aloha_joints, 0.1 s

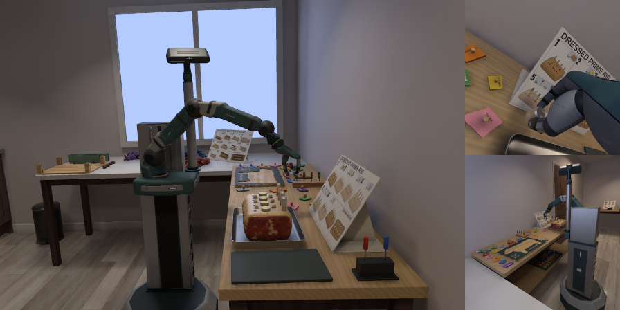R joints -74 39 73 31 0, 238 677 185, 0 0 -100, 28 96 0, 10, tips 15 28 125, 15 63 125, 7 44 71. Torso joints 605. Base. Camera 1718 474 559, -98 -4 -19, -4 100 -3
[-1.292, 0.680, 1.268, 0.546, 0.008, 0.11, 0.015, 0.028, 0.125, 0.015, 0.063, 0.125, 0.007, 0.044, 0.071, 0.605, 0.000, 0.000, 0.000]

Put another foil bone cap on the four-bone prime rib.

[-1.215, 0.658, 1.266, 0.574, 0.000, 0.00, 0.015, 0.031, 0.124, 0.015, 0.060, 0.125, 0.007, 0.044, 0.072, 0.605, 0.000, 0.000, 0.000]
